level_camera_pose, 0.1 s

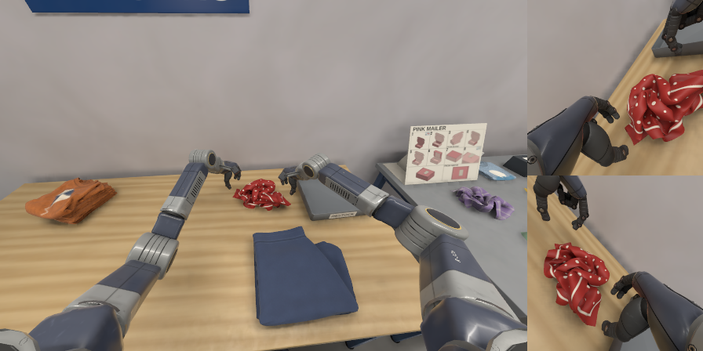R 107 538 553, -2 100 5, -36 -5 93, 50, tips 15 15 124, 24 79 125, 6 79 125, -10 40 66, -21 39 59. L -138 537 588, 2 100 5, -39 5 -92, 50, tips 15 -15 124, 24 -79 126, 6 -79 125, -10 -40 66, -22 -39 60. Base. Head 0 40. Camera 1466, 0 65 76, 100 0 0
R527634388498600505464495593050t500500500i500500500m500500500r500500500l500500500 L466634397502600505461505408050t500500500i500500500m500500500r500500500l500500500 B500500500 E500500

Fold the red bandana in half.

R527639390498600505466495594050 L467639400502600505462505408050
